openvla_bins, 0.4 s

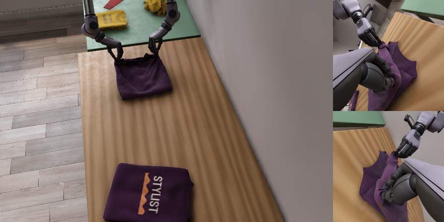R -277 -302 1998, 22 89 40, 96 -28 10, 2, tips 15 34 125, 21 51 126, 5 51 125, -11 47 122, -28 49 110. L -60 -347 2037, 2 92 39, 97 -12 23, 2, tips 16 -42 123, 21 -58 125, 5 -58 126, -11 -52 121, -29 -53 109. Base. Camera 1370, 0 -66 -75

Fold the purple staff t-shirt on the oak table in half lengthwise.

125 129 147 125 128 128 0 128 128 128 128 128 128 128 128 128 128 128 128 128 128 128 125 129 146 127 129 125 0 128 128 128 128 128 128 128 128 128 128 128 128 128 128 128 128 128 128
